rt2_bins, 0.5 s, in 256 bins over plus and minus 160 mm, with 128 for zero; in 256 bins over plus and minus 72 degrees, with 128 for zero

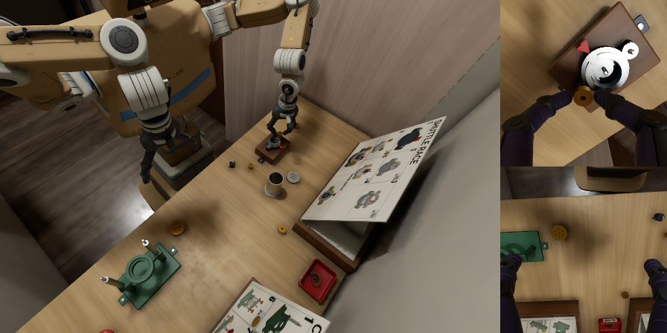R 368 -176 285, 0 0 -100, 0 100 0, 126, tips 0 -74 146, 0 74 147. L 398 256 85, 0 0 -100, -57 -82 0, 22, tips 0 19 146, 0 -20 147. Base. Camera 736 -299 832, -35 41 -85, 70 71 6

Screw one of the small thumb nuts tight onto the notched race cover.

0 128 128 128 128 128 128 0 128 128 128 128 128 128 128 128 127 128 128 108 255 128 116 124 128 146 121 128 128 128
